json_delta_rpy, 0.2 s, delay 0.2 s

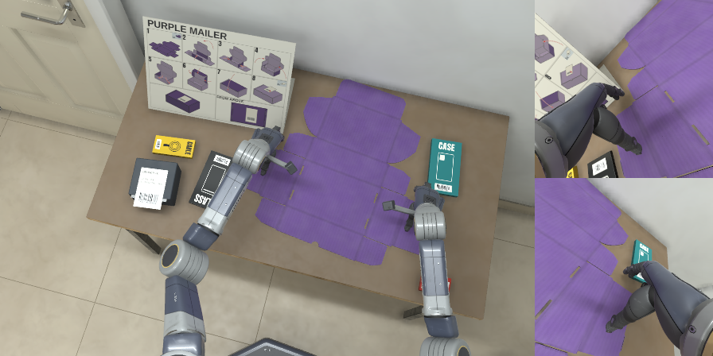R 692 -182 831, -6 0 -100, 100 -5 -6, 96, tips 15 -12 123, 24 105 124, 6 106 125, -10 40 66, -21 39 60. L 714 245 830, -6 0 -100, -100 5 6, 96, tips 15 12 123, 24 -105 124, 6 -106 125, -10 -40 66, -21 -39 60. Base. Camera 191 60 2279, 30 11 -95, 33 -94 -1

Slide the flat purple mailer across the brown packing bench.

{"right": {"position": {"x": 0.3, "y": 0.1, "z": -0.4}}}
